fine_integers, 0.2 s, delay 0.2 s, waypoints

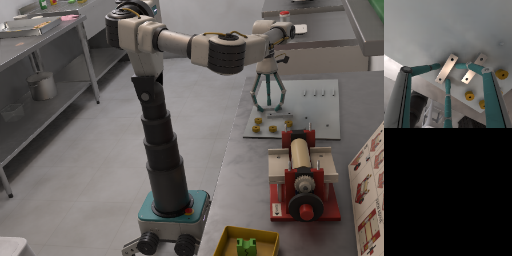R 463 -1 23, 0 0 -100, 6 -100 0, 47, tips 0 -30 200, 26 15 199, -26 15 199. Base. Camera 590 -1459 727, -26 85 -46, 97 22 -13
46344,-146,2263,31375,993,33,4661,0,-2963,19975,2570,1474,19927,-2583,1499,19936,0,0,0

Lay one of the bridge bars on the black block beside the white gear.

46366,-153,2300,31373,993,31,3723,0,-2377,19975,2173,1276,19927,-2185,1300,19936,2,33,1
